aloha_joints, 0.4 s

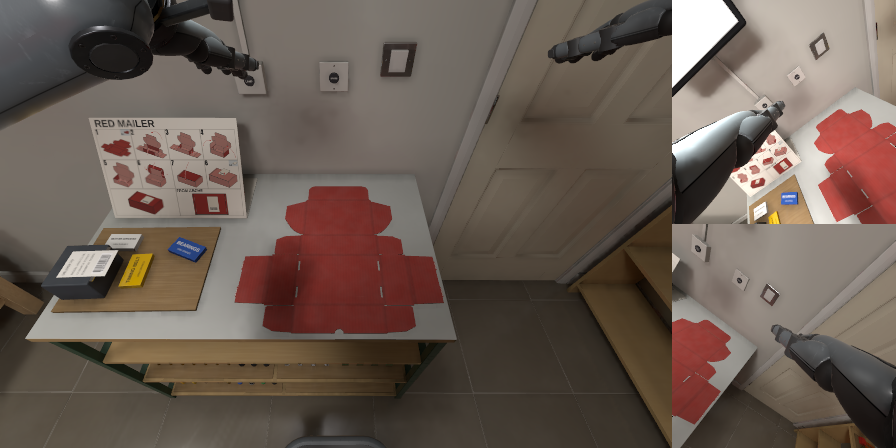R joints 49 118 -24 125 104 -66 38, 500 -343 1328, 0 0 -100, 100 0 0, 33, tips 73 92 79, 33 137 104, 6 147 107, -21 140 102. L joints 65 74 -32 133 75 -97 68, 505 158 1301, 0 0 -100, -100 0 0, 26, tips 58 -103 74, 33 -138 102, 6 -152 101, -22 -144 97. Torso joints 765. Base. Head 0 50. Camera 128 0 1516, 64 0 -76, 0 -100 0
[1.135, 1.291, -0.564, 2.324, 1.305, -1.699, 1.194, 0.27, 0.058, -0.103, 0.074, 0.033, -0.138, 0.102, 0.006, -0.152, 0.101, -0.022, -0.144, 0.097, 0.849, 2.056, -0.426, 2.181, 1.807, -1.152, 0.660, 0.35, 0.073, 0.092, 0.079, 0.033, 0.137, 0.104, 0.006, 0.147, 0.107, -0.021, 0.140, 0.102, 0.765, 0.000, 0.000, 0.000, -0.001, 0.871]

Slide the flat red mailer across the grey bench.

[1.093, 1.305, -0.563, 2.333, 1.292, -1.664, 1.171, 0.27, 0.058, -0.104, 0.074, 0.033, -0.143, 0.096, 0.006, -0.153, 0.101, -0.021, -0.144, 0.097, 0.833, 2.052, -0.444, 2.196, 1.795, -1.123, 0.653, 0.28, 0.058, 0.104, 0.074, 0.034, 0.143, 0.097, 0.006, 0.153, 0.101, -0.021, 0.144, 0.097, 0.765, 0.000, 0.000, 0.000, -0.003, 0.870]
